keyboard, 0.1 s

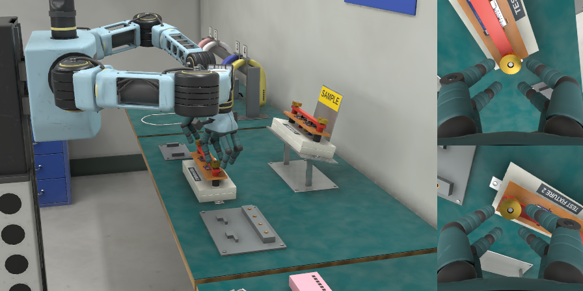R 5 532 1497, 1 100 0, -66 0 75, 40, tips 18 -28 130, 19 28 131, -19 19 129, -19 -19 130. L -51 532 1687, 0 100 0, -97 0 23, 40, tips 19 29 131, 19 -28 131, -19 -20 130, -19 19 129. Base. Camera 1436, 0 31 95, 100 0 0

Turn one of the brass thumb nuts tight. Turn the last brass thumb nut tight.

R> a3 w1 q12 x1 L> a3 s1 q12 x2
